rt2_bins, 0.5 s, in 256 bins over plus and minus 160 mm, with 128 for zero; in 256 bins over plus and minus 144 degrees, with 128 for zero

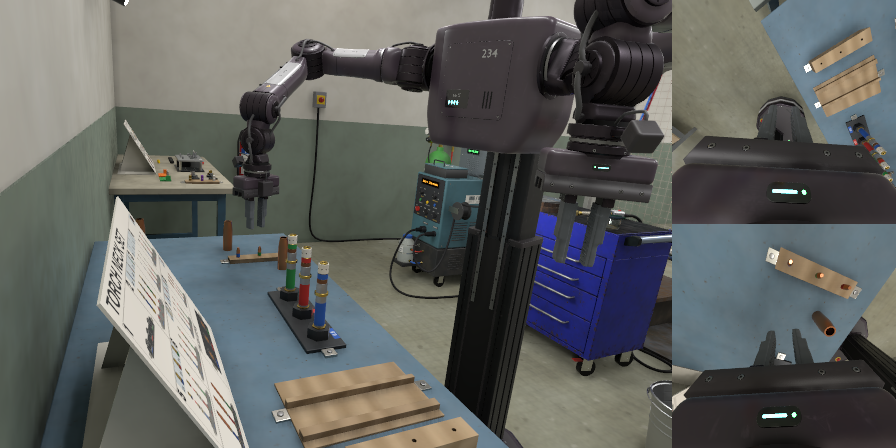R 461 -354 136, -1 0 -100, -99 -17 1, 24. L 449 400 286, 0 0 -100, 63 -78 0, 20. Base. Camera 1002 612 434, -62 -74 -25, -78 62 8

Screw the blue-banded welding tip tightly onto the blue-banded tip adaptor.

0 123 57 90 128 128 158 200 128 127 128 128 128 128 209 128 128 128
